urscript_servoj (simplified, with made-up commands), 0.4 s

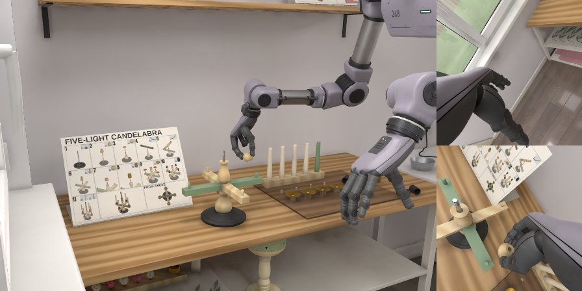R joints -4 21 96 11 -82 50, 384 -410 201, -26 29 -92, 63 -67 -39, 26, tips 15 26 124, 22 67 125, 5 67 125, -12 43 56, -28 40 51. L joints -22 10 132 0 -82 0, 318 326 304, -15 17 -97, -99 4 16, 96, tips 15 12 123, 26 -105 124, 5 -106 125, -16 -106 122, -40 -102 103. Torso joints 790. Base. Camera 735 995 618, -17 -95 -26, -98 17 0
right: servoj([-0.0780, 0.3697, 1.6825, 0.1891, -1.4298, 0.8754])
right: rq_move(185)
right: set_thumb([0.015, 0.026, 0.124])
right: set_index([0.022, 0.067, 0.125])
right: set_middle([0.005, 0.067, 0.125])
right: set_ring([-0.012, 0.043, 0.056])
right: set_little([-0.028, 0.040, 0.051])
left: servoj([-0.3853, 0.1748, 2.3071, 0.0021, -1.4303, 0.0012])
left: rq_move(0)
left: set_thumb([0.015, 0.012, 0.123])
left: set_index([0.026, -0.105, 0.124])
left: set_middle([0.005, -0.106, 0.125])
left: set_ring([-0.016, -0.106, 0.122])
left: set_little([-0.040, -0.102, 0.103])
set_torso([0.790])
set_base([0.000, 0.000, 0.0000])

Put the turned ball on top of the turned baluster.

right: servoj([-0.0381, 0.3551, 1.8261, 0.2895, -1.3074, 0.3805])
right: rq_move(225)
right: set_thumb([0.018, 0.051, 0.116])
right: set_index([0.021, 0.053, 0.121])
right: set_middle([0.005, 0.054, 0.120])
right: set_ring([-0.012, 0.043, 0.055])
left: servoj([-0.3857, 0.1759, 2.3075, 0.0031, -1.4303, 0.0022])
set_base([0.000, 0.000, -0.0003])
